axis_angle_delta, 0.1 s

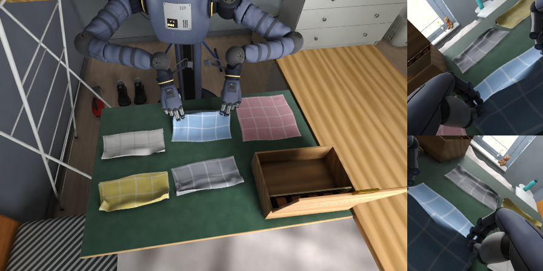R 547 62 68, -1 11 -99, 93 35 3, 0, tips 17 44 122, 24 56 125, 5 54 124, -10 43 56, -22 42 51. L 505 239 68, 4 -10 -99, -100 -9 -3, 0, tips 16 -43 123, 23 -56 125, 6 -55 124, -11 -43 56, -22 -42 51. Base. Camera 1152 218 799, -57 -5 -82, -10 100 0

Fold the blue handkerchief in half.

right position: -0.1 0.0 2.7; rotation: -0.38 0.35 0.85 1.1; thumb: 0.0 1.3 -0.5; index: -0.2 -0.9 -0.3; middle: 0.0 -0.4 -0.2; ring: 0.0 0.0 0.0; little: 0.1 0.0 0.0
left position: -0.2 -0.1 2.6; rotation: 0.46 0.26 -0.85 1.1; thumb: 0.0 -0.5 -0.2; index: -0.1 0.4 -0.2; middle: 0.0 0.2 -0.1; ring: 0.0 0.0 0.0; little: 0.0 0.0 0.0
base: 0.0 0.0 0.0
